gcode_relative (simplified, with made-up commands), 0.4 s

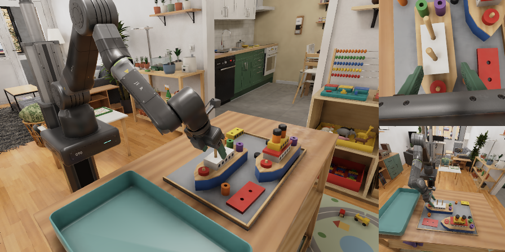R 679 182 906, 0 50 -86, 100 0 0, 67. Base. Camera 1042 -306 1271, -63 66 -41, 74 67 -6

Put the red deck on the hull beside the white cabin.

G91 G1 X61.4 Y-40.2 Z-2.4 A1.1 B-0.3 C-1.8 S69.7
